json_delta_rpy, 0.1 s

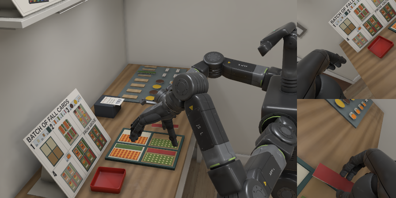R 542 -97 866, 0 -1 -100, 25 -97 1, 23, tips 15 25 124, 24 63 125, 6 64 125, -10 42 56, -22 42 51. L 361 424 1167, 0 0 -100, -100 0 0, 96, tips 15 12 123, 21 -106 124, 4 -106 125, -13 -107 122, -28 -104 102. Base. Camera 33 1162 1725, 38 -80 -47, -91 -41 -3

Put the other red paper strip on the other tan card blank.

{"right": {"grip": 0.09}, "left": {"position": {"x": -0.4, "y": 0.0, "z": 0.1}}, "base": {"forward": -2.1, "left": 15.9, "turn_left": -1.1}}
